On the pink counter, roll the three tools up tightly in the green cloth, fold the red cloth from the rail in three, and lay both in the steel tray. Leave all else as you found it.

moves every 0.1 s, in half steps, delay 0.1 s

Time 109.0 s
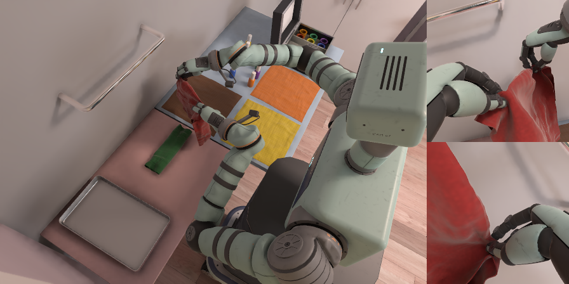C559 R494685422450584520414456473000t516544602i519555604m504538604e603673443 L514685387480571567588544480000t515450601i518439605m503443604e516702295

hold
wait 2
B500500502
B501500510
B502501522
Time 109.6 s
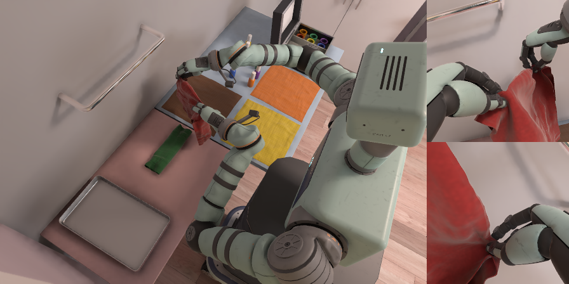C559 R494685421450584520414456473000t516544602i519555604m504538604e603673443 L513685387480571567588544481000t515450601i518439605m503443604e516702294

B503501536
L497498495 B504502549
B505502560
B505502567
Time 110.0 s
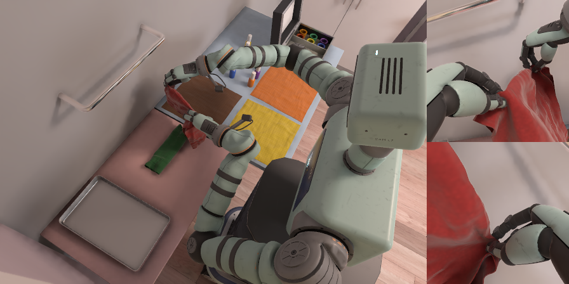C559 R482685410449584515417456465000t516544602i519555604m504538604e588673443 L505685378473571565589544490000t515450601i518439605m503443604e517702286

B505503572
B506503573
B506503572
B505502568
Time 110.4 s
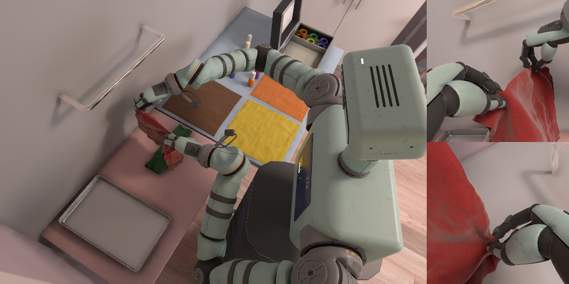C559 R462685383447584504427456448000t516544602i519555604m504538604e559673438 L491685356460571558590544509000t515450601i518439605m503443604e523702269

B504502560
B504502550
B503502538
B502501525
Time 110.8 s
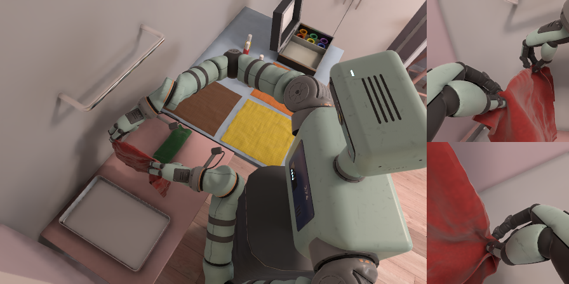C559 R450685356447585494438456435000t516544602i519555604m504538604e535673428 L484685335450571549586544525000t515450601i518439605m503443604e530702256

B501500511
hold
hold
hold
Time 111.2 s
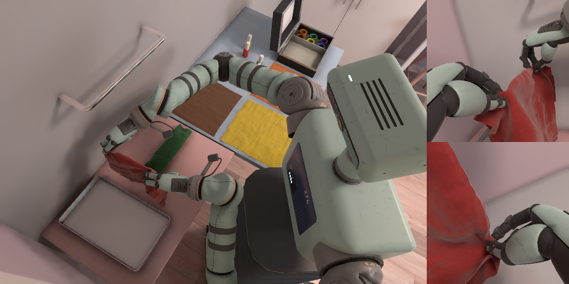C559 R447685349447585491441456432000t516544602i519555604m504538604e529673425 L482685330447571547585544529000t515450601i518439605m503443604e533702253

hold
hold
hold
hold
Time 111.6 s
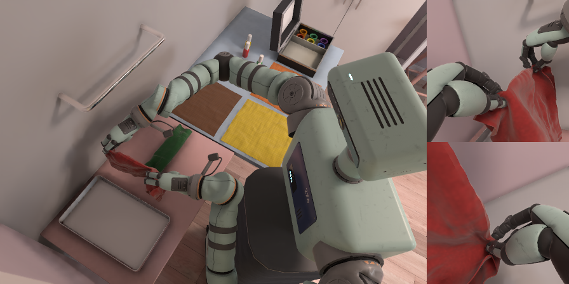C559 R448685350447584491441456432000t516544602i519555604m504538604e529673425 L482685330447571547585544529000t515450601i518439605m503443604e533702253

hold
hold
hold
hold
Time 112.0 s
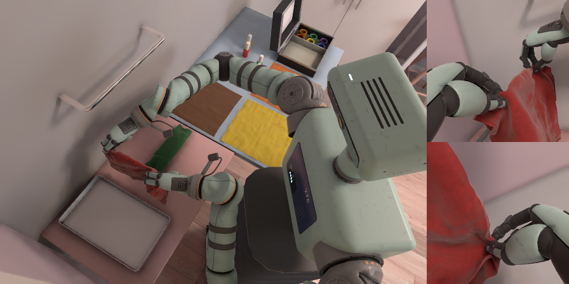C559 R448685350447584491441456433000t516544602i519555604m504538604e529673425 L482685330447571547585544529000t515450601i518439605m503443604e533702253

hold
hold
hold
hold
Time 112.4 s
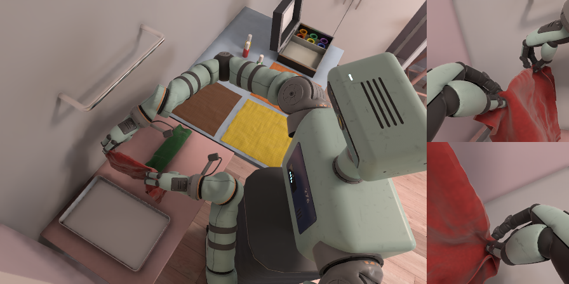C559 R448685350447584491441456432000t516544602i519555604m504538604e529673425 L482685330447571547585544529000t515450601i518439605m503443604e533702253

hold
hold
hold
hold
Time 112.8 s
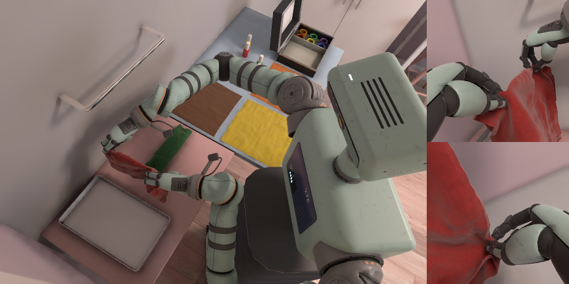C559 R448685350447584491441456433000t516544602i519555604m504538604e529673425 L482685330447571547585544529000t515450601i518439605m503443604e533702253

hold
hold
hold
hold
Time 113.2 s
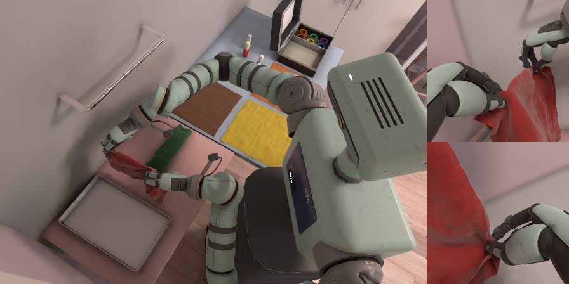C559 R448685350447584491441456433000t516544602i519555604m504538604e529673425 L482685330447571547585544529000t515450601i518439605m503443604e533702253

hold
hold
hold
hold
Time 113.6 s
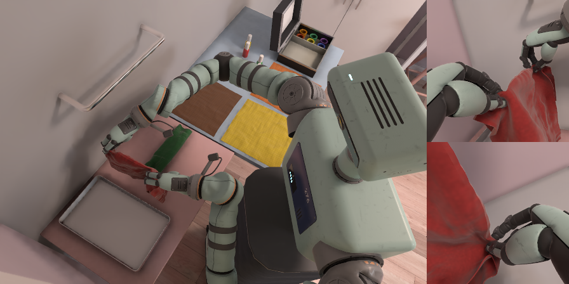C559 R448685350447584491441456432000t516544602i519555604m504538604e529673425 L482685330447571547585544529000t515450601i518439605m503443604e533702253

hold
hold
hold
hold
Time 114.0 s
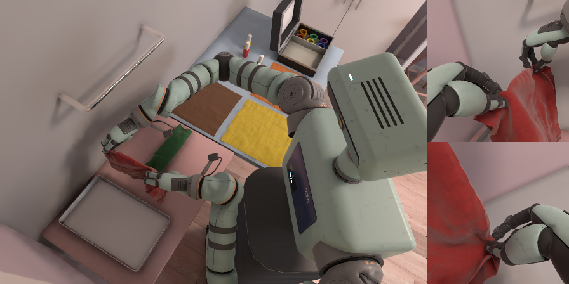C559 R448685350447584491441456433000t516544602i519555604m504538604e529673425 L482685330447571547585544529000t515450601i518439605m503443604e533702253

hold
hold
R503506497 L503506497
R504518495 L502518494
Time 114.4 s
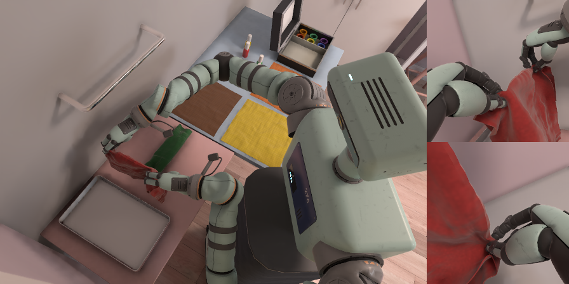C559 R448685350447584491441456433000t516544602i519555604m504538604e529673425 L482685330447571547585544529000t515450601i518439605m503443604e533702253

R497530487 L497530487500494500500
R490538475502500499500 L492538475499488498500
R481536457505500497500 L482538460498480493500e518512488
R472532444505500497500 L473532447498472493500e516512494
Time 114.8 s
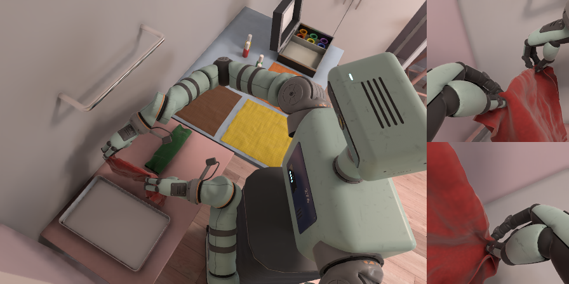C559 R447691347448585492441457432000t516544602i519555604m504538604e529678422 L481691328446572544584543533000t515450601i518439605m503443604e535705250

R468532437505500497500 L469532440498470493500e518514497
R466532435 L467534439495470495500e516512496
R468534437 L469534440493472496500t502483490e512508493
R471538440 L469536441494472498500e510506488
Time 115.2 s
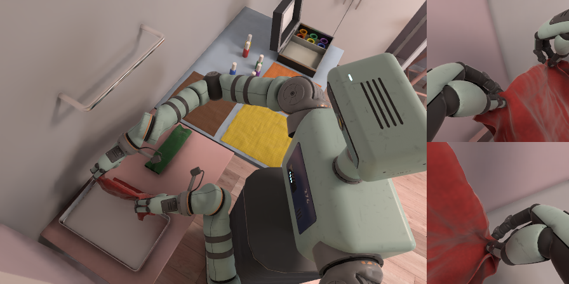C559 R439699334450586495440460431000t516544602i519555604m504538604e521682409 L474700315442576531578540549000t514450601i518439605m503443604e539707249

R470538442497500503500 L470540444494476500500e507504483
R472540444495500505500 L471540446493480502500e506500479
R475538449 L475540449495484503500e504498476
R477538454496500505500 L479538457497488503500
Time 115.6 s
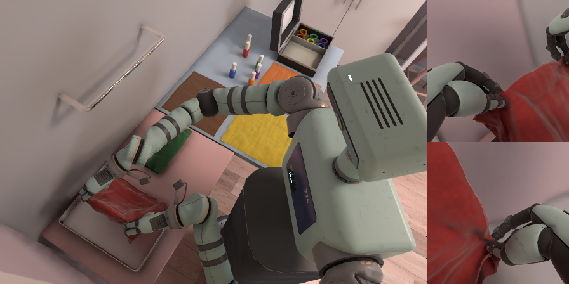C559 R432709321449586493440458432000t516544602i519555604m504538604e517687396 L467709302438577516568542560000t514449601i518439605m503443604e541708245

R489536474499500504500 L488536476499492502500
R501532496502500499500 L501534496502494499500
R514530523505500495500 L514530523505498495500
R524530542506500493500 L524530540507502491500
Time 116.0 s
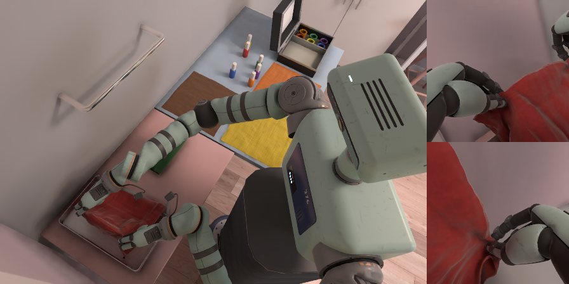C559 R429717315448585493441458432000t516544602i519555604m504538604e517690388 L464718296437577511563543565000t514449601i518439605m503443604e543709243

R528532547508500492500 L528532547507506490500e506508524
R529538545508500492500 L529534545508508492500e503504518
R524538540508500492500 L525538538508508492500
R519538534508500492500 L520540533508508492500
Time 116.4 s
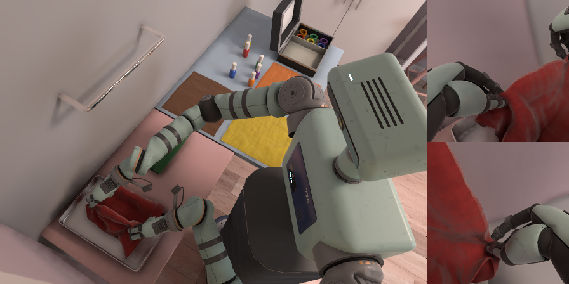C559 R435726325452588498439465429000t516545602i519555604m504538604e520691395 L469726306442580518568535565000t514449601i518439605m503443604e545711248

R516536525508500492500 L516538525508508492500
R514534518508500492500 L514534518507504491500
R509524511508500494500 L509524511506502493500
R505514505 L507514506505500495500
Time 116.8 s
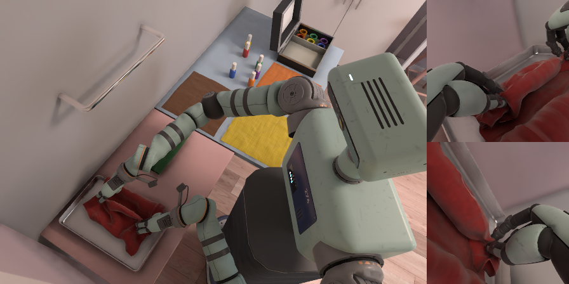C559 R438735332458590503437473427000t516545602i519555604m504538604e523692399 L473735312448582525573527563000t514449601i518439605m503443604e547712250

R504506501502500499500
hold
hold
hold
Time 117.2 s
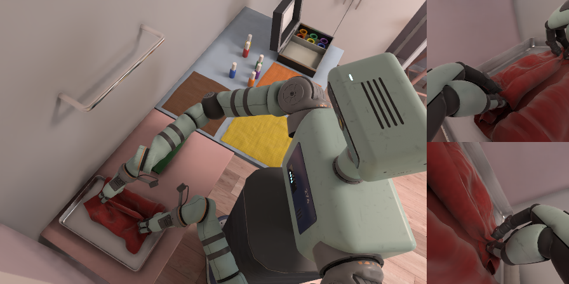C559 R439737333459591506436476427000t516545602i519555604m504538604e523692399 L473737313450582527573524564000t514449601i518439605m503443604e548713251

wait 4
R499490496 L499492496e490496497
R498482493498500501500 L498484493498498501500e490496497
R495472488495500503500 L497472489495494505500e495498503
R494464484495500505500 L494464484494492507500
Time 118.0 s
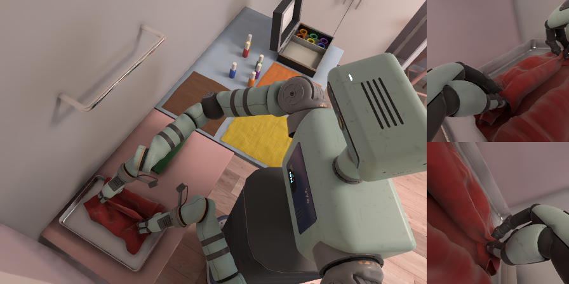C559 R438735332459591505437475427000t516545602i519555604m504538604e522692398 L473736312449582526573525564000t514449601i518439605m503443604e547712250

R491458479494500507500 L491458479496492507500
R488454476494500507500 L488456476494492507500
R485454471494500507500 L485454471494490507500
R484454467494500507500 L484454467495490505500
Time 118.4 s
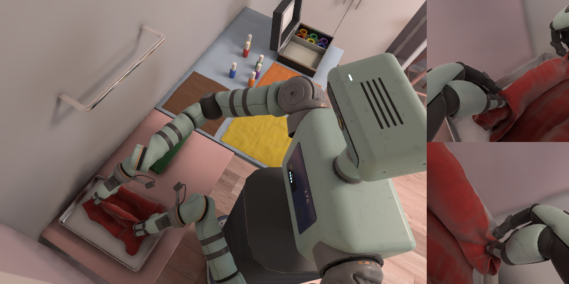C559 R436727327455589501438469428000t516545602i519555604m504538604e520691397 L470727308444581519568531567000t514449601i518439605m503443604e546712251

R483452464495500505500 L483452464495490505500e486490492
R482452462495500505500 L481454464494492507500
R482456462495500505500 L481456464494494507500
R482462462495500505500 L482462462495496505500
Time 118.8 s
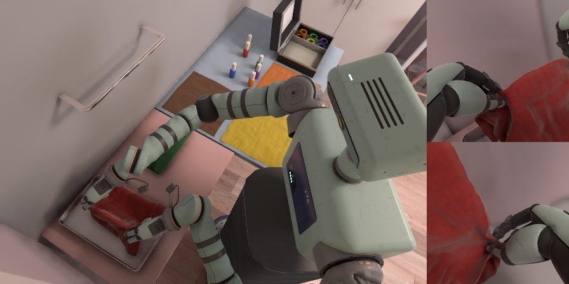C559 R431717320452588497439464430000t516545602i519555604m504538604e516688391 L466718300440579512562536570000t514449601i518439605m503443604e544711249

R482464462494500507500 L482466462495498505500
R482468466 L483470464496498505500
R489476474497500503500 L487476473496498505500
R492484483497500503500 L492482483497500503500
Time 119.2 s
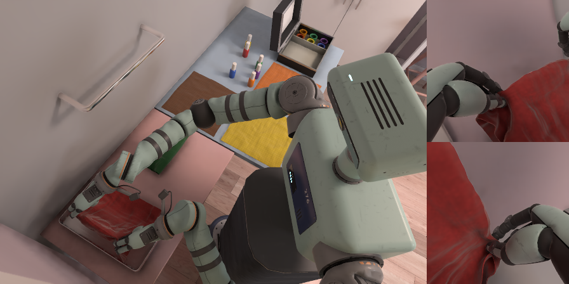C559 R427710311449586494440459431000t516545602i519555604m504538604e513685384 L462711292437578508559541570000t514449601i518439605m503443604e542709245

R498490491 L498490493
hold
hold
hold
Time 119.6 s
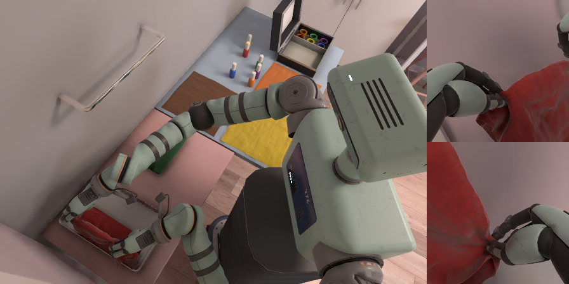C559 R426709309448585492441458432000t516545602i519555604m504538604e512684382 L460709290437577507559542569000t514449601i518439605m503443604e541708244

R502498501 L502498499
hold
hold
hold
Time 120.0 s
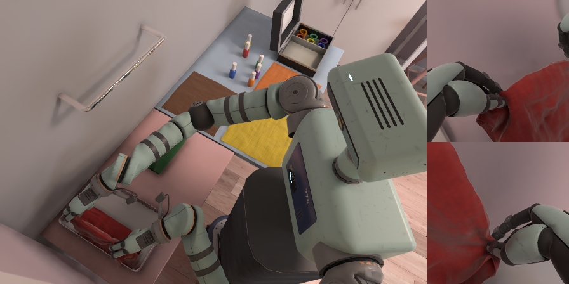C559 R426709309448585492441458432000t516545602i519555604m504538604e512684382 L460709290436577507558542569000t514449601i518439605m503443604e541708244

hold
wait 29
R506498508 L507498506
R510502515 L510502515e496498505
R514508523 L514508523500502500500
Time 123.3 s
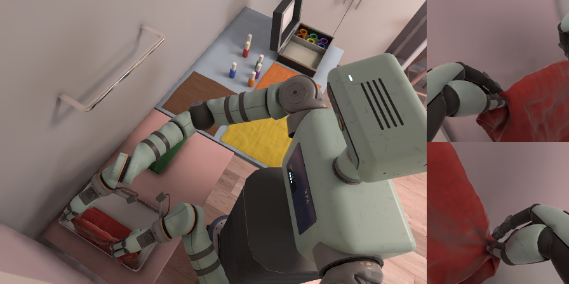C559 R426709310448585493441458432000t516545602i519555604m504538604e512685383 L461709291436577507559542569000t514449601i518439605m503443604e541708244

R518514526 L518514526500504500500
R516520523 L516520523500506500500
R514524518 L512524518500506500500
R509522511 L507522510
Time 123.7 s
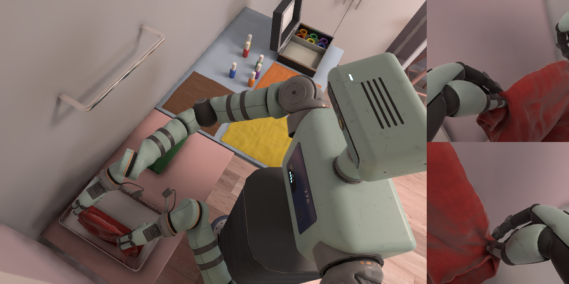C559 R429713315448585492441458432000t516545602i519555604m504538604e515688388 L464713296437577509561542567000t514449601i518439605m503443604e542709246

R505514505 L505514504500502500500
R503506503 L504506501
L504500501
hold
